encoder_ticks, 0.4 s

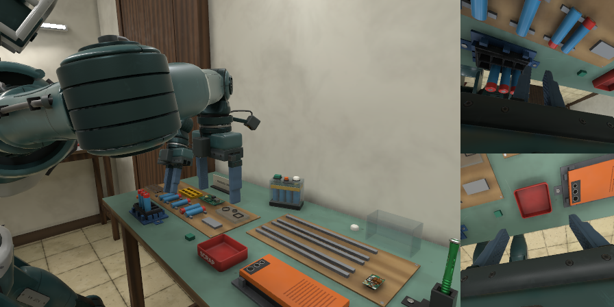R joints 114 79 -107 122 -82 93 -136, 357 -337 158, 0 0 -100, 0 -100 0, 99. L joints 93 12 -103 85 -60 73 -101, 388 -47 78, -36 -23 -90, 24 -96 14, 20. Torso joints 347. Base. Camera 47 -775 347, 61 77 -21, 78 -62 -3
3345,2942,836,3442,1111,3109,495,99,3105,2184,874,3021,1360,2874,894,20,347,0,0,2048

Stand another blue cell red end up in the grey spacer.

3346,2942,836,3442,1111,3109,495,99,3161,2102,820,3045,1219,2832,950,20,347,0,0,2048
